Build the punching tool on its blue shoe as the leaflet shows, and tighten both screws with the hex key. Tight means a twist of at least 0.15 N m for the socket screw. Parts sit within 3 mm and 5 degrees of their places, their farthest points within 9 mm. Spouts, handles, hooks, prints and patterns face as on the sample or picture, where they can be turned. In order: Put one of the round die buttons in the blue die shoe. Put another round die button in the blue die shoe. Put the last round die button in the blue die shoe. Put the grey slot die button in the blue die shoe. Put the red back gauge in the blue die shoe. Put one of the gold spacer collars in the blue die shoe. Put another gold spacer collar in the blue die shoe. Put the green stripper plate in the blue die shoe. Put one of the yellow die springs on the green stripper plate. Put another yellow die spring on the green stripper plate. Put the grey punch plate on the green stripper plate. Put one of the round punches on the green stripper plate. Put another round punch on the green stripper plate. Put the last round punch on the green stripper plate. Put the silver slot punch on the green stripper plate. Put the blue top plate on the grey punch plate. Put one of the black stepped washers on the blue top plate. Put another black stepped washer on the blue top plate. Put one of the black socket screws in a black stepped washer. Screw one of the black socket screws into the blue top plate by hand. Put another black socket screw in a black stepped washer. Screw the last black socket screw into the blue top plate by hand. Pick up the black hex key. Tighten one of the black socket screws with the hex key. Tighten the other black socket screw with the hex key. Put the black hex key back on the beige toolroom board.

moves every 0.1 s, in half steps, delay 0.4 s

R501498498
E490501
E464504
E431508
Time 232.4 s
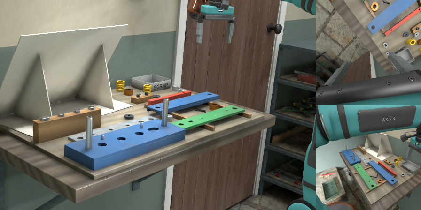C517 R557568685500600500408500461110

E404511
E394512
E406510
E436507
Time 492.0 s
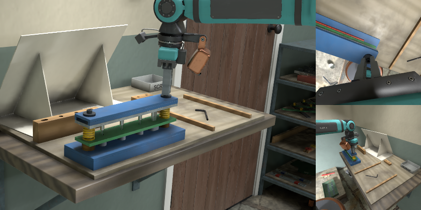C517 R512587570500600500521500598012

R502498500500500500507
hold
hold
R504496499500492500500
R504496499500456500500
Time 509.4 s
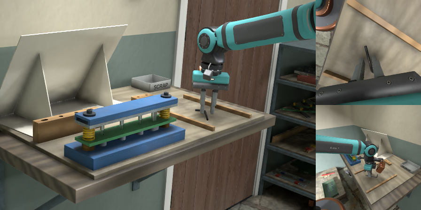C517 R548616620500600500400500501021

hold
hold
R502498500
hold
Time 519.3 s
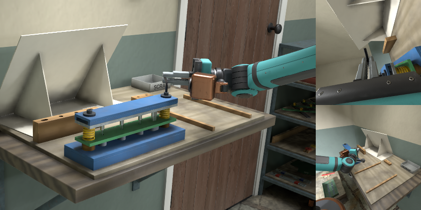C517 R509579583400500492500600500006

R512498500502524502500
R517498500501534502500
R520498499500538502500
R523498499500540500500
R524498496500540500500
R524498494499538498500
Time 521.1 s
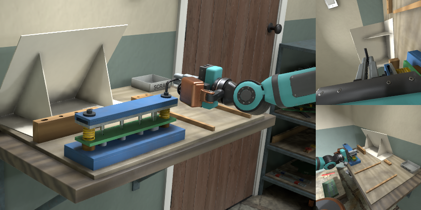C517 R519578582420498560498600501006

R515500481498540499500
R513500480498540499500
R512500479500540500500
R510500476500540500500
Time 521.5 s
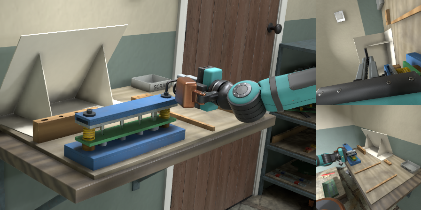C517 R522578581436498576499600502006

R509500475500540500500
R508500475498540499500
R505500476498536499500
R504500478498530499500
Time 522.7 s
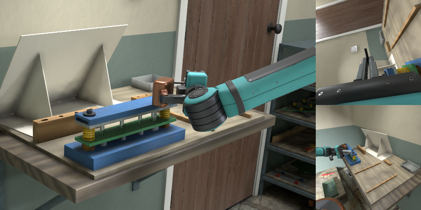C517 R526578574488499599500600501006

R501498502497496499500
hold
R503498499498500503500
R503500499499500506500
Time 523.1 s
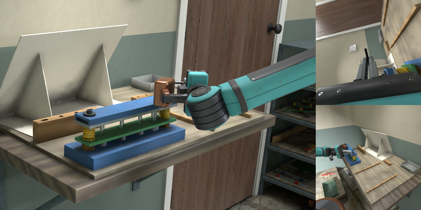C517 R526579574485501599501600499006

R504498501498500508500
R504496499500500506500
R503492500
R501490499
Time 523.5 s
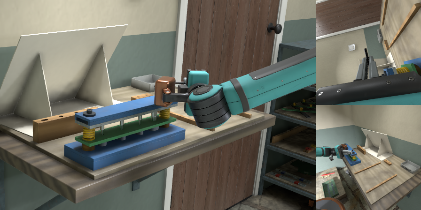C517 R526579574484502599499600498006

R501486498501500496500
R500486497502500494500
R500488497503500494500
hold
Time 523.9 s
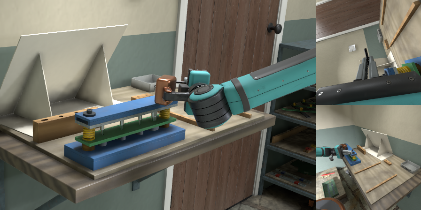C517 R526578575484502599497600498006

hold
hold
R498484496500498502500
R489470491500494504500
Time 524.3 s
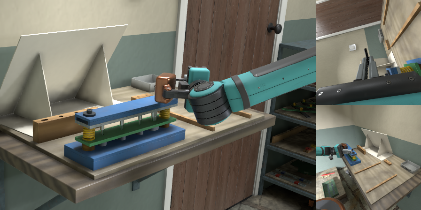C517 R526576574484501599500600499006

R466454472501484506500
R440450450502474506500
R419456432505468504500
R409466422504466500500
R402478417505464497500
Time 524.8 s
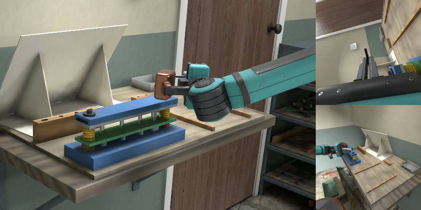C517 R524572573480501598498600499006

R400486415504464496500
R401492415506466494500
R400498415507468494500
R404504415508468493500
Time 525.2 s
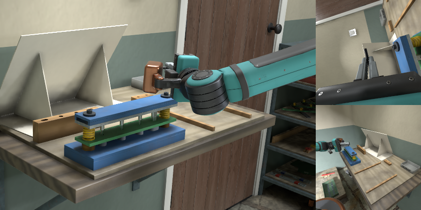C517 R508566560460499592498600500006

R405514417508470490500
R414526425507472488500
R428536435507476488500
R453538455505482489500
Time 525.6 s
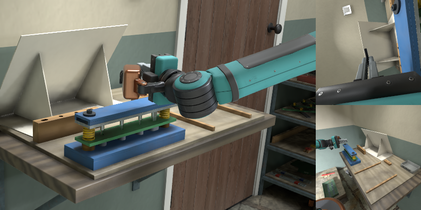C517 R489565544443497582501600504006

R475532476504490492500
R493518493
hold
hold
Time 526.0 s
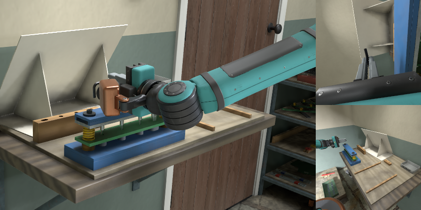C517 R475571532431499572508599509006

hold
R501498499
hold
hold
hold
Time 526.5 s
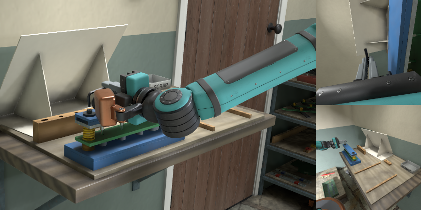C517 R474574531430500571509599510006

hold
hold
R504498499
hold
R506496500
R504496499
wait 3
R503500500500498500500
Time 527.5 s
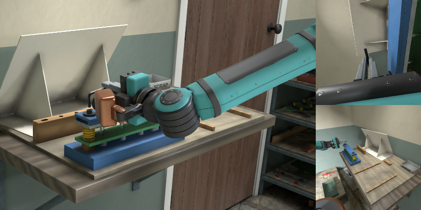C517 R474574531430500571509599510006

R504504499
R504504499
R504504499
R503502500
hold
R500500497
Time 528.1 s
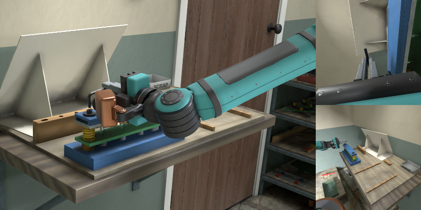C517 R474575531429500570509599510006

hold
R501502499496500504500
R506506503490500510500
R507508504485500513500
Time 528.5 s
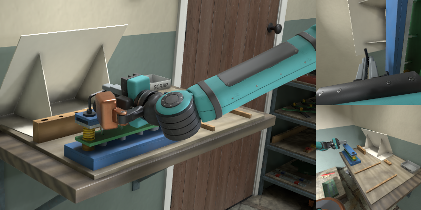C517 R474576531429500570509599510006

R507508504485500513500
R506504502
hold
hold
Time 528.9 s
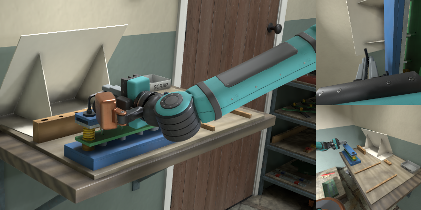C517 R474577531429500570506600506006

hold
R506500497500504500500
R508502495500512500500
R511502490500524500500
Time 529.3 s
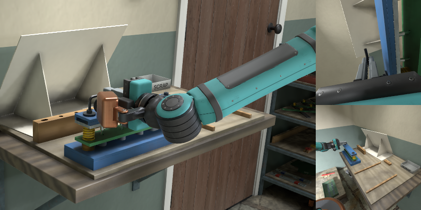C517 R475578532429501570501600500006

R514500485500534500500
R517500483500542500500
R517500480500544500500
R516500480500544500500
R514500478500542500500
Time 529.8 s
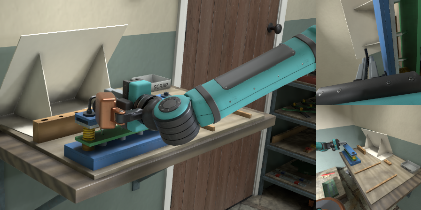C517 R476578531436501577501600500006

R512500479499542498500
R511500475499544498500
R510500477499544498500
R507500475500542500500
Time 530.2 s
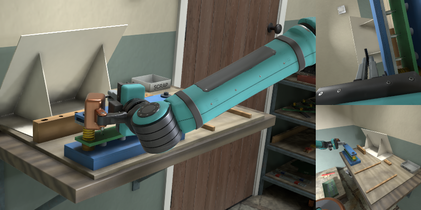C517 R479578528460500592500600500006

R505500476500538500500
R504500477498534499500
R500500484498520499500
hold
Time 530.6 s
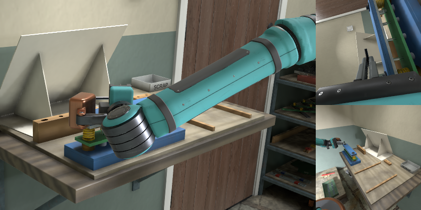C517 R481578525488500599500600500006

R501500496
hold
hold
R501498498499498497500
